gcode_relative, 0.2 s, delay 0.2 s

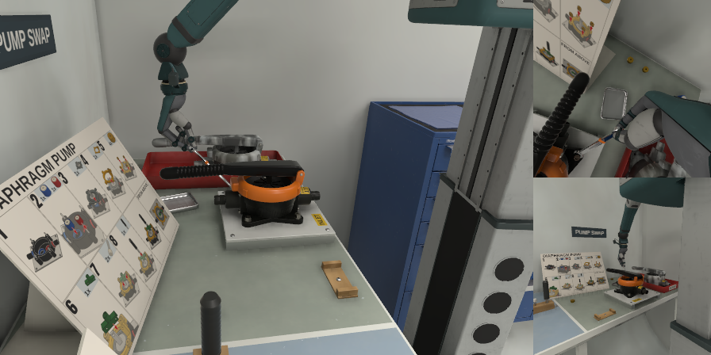R 617 -118 165, -64 9 -76, 75 -9 -65, 0, tips 14 43 123, 17 51 124, 7 45 63. Base. Camera 455 800 478, -3 -92 -39, -100 2 4

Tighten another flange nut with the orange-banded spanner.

G91 G1 X-9.5 Y-18.8 Z3.1 A-0.6 B-1.2 C-8.8 S0.0
